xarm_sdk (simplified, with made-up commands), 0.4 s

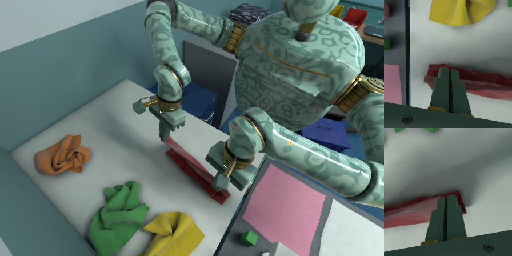R 584 -142 938, 24 0 -97, 0 -100 0, 2. L 582 87 937, 25 -1 -97, -1 -100 1, 2. Base. Camera 761 140 1405, -45 -41 -79, -71 71 4
right.set_servo_cartesian([583.8, -141.9, 937.9, 179.9, -14.1, 0.2])
right.set_gripper_position(13)
left.set_servo_cartesian([582.4, 86.7, 937.3, 179.7, -14.6, -0.3])
left.set_gripper_position(14)
base.move(0.0, 0.0, 0.0)

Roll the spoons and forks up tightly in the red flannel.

right.set_servo_cartesian([626.6, -143.0, 909.0, 179.7, -9.3, -0.1])
right.set_gripper_position(0)
left.set_servo_cartesian([624.9, 86.5, 907.6, 179.8, -9.7, -0.5])
left.set_gripper_position(0)
